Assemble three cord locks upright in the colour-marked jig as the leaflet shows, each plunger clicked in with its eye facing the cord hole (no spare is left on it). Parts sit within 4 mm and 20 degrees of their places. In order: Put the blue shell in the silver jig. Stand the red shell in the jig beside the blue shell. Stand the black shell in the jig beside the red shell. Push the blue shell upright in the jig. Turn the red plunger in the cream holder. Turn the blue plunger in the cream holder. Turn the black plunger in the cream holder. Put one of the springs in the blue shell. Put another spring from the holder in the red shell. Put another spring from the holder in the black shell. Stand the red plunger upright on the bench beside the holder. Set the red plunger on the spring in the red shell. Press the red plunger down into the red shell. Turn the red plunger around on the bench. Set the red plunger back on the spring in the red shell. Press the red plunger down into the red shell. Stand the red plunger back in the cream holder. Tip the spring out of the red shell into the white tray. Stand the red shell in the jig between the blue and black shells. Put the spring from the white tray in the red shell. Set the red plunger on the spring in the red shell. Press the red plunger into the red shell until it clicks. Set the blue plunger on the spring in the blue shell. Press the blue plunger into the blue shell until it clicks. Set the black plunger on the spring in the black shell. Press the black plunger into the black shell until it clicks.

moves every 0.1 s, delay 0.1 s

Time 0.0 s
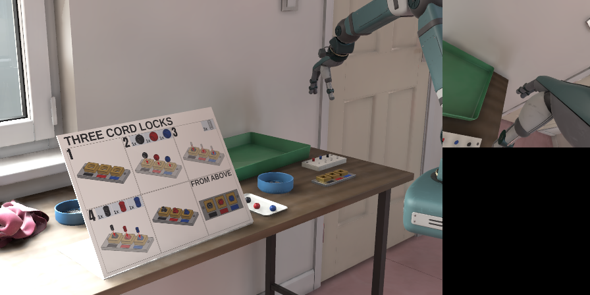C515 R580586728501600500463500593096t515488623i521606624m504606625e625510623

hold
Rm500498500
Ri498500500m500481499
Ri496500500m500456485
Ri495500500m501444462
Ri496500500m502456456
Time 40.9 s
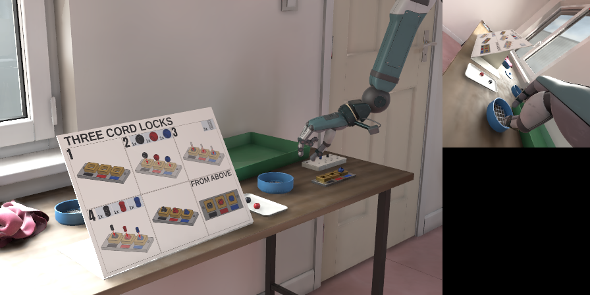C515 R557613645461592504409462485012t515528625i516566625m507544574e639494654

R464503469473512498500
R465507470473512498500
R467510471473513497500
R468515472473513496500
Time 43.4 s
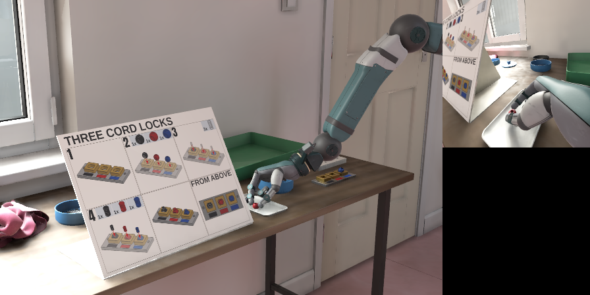C515 R522635612459567438416497554003t515534624i515561625m507544574e620532641

R497499498517490490500t500502500
R497498497521485489500i500498500
R497498497523482490500
R497498497523480492500
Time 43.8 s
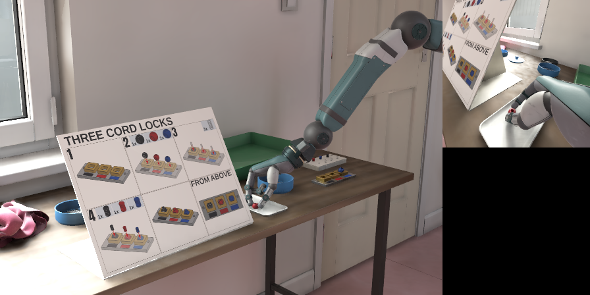C515 R522635611477585452408497538004t516534625i515562625m507544572e620529641

R497498496523477494500
R498499496524474496500
R499499496523473498500
R499499497514482499500
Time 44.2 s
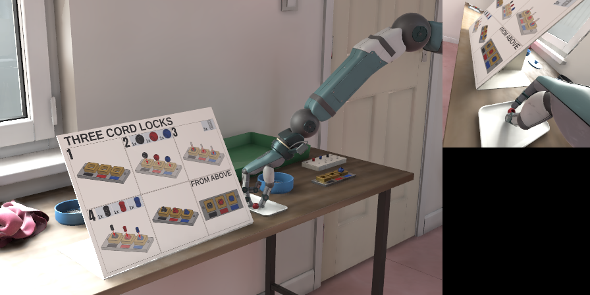C515 R521635611497599484400497498004t515534625i515562626m507544572e620531639

R500500499505493500500
hold
R500500500
hold
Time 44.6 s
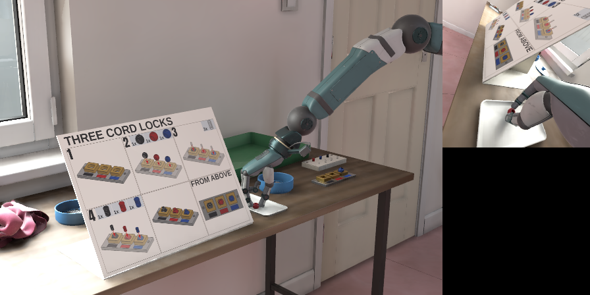C515 R521635611498599489400497491004t515534625i515562626m507544572e620532639

Rt500501500i500499500
Rt500499500i500501500
Rt500496500i500503500
R500500500t500495500i500505500
hold
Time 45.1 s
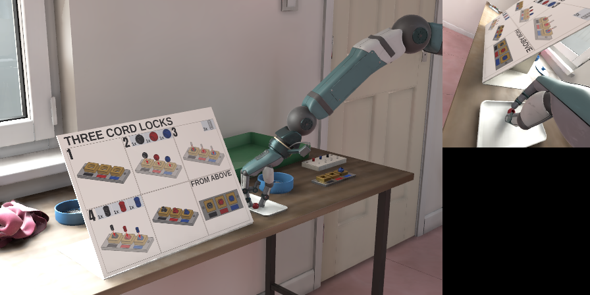C515 R521635610498599489400497492006t515532625i515563626m507544572e620532639

Rt500497500i500502500m500500501
hold
Ri500499500m500500502
R500499500
R500498501499501500500
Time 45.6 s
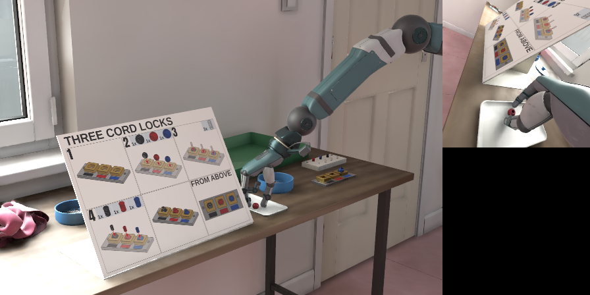C515 R521635610498599489400497492011t515528625i515566626m507544574e620532639

R501497502494507501500
R501497503489513503500
R502498504482520504500m499500500
R503501505476525505500
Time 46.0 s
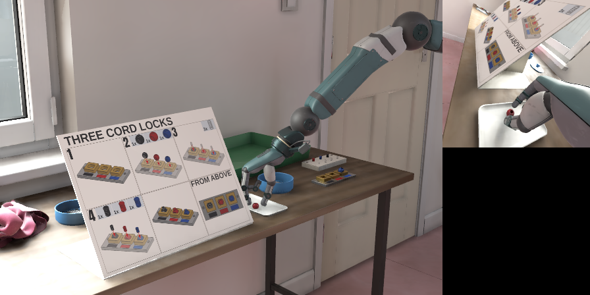C515 R521634611493597478400494505011t515528625i515566626m507544574e621530639

R504503506473526506500
R504504506473524506500
R503505504477519504500
R502505503484512503500
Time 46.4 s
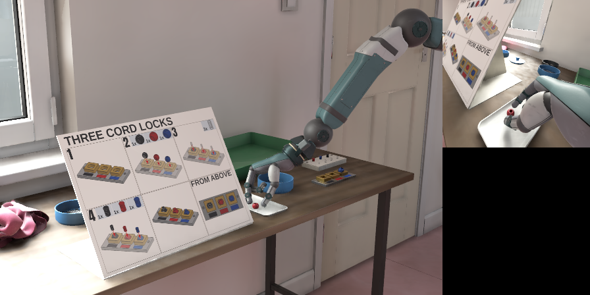C515 R522634612473581449409497542011t515528625i515566626m506544574e621528641

R501503502492506502500
hold
hold
hold
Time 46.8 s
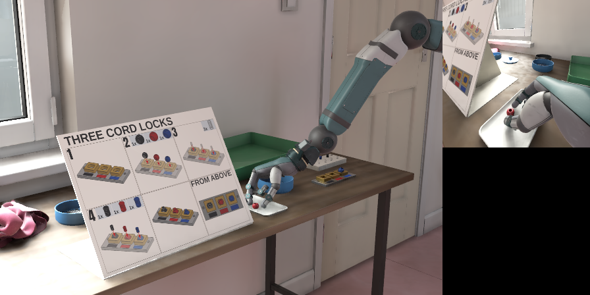C515 R522635612467575443413500550011t515528625i515566626m506544574e620529641

R498501499t500503499i500497499
R497503498m500500499
Rm501500500
R499500500t500501500m500500499
hold
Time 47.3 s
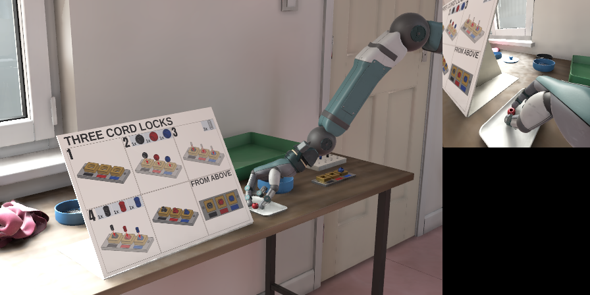C515 R522636612467575443413500550007t516531624i516563625m506544573e620531641

Rm500500499
Rm500500499
hold
hold
hold
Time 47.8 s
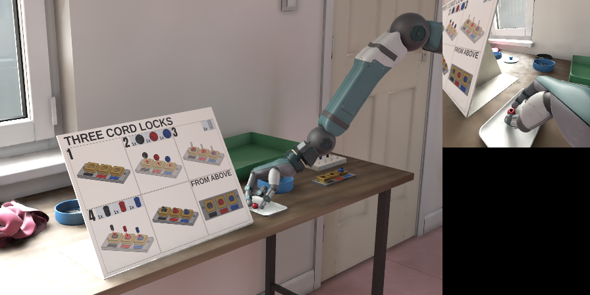C515 R521636612467575443413500550007t516531624i516563625m506544572e620531641

hold
hold
Rt500501500i500499500m500500499
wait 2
Ri500499500
Rt500501500
hold
Ri500499500
Rt500502500
Ri500498500
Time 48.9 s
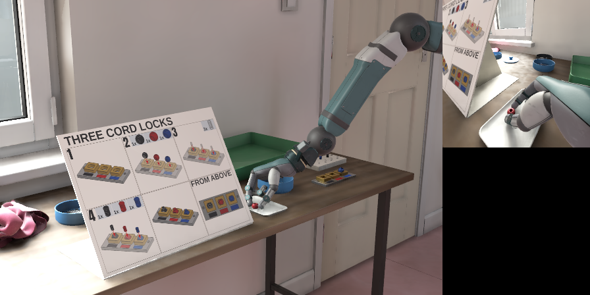C515 R521636612467575443413500550006t516532624i516562625m506544571e620531641

Rm500500499
Rt499503499i500497499
Ri500497499
Ri500497499
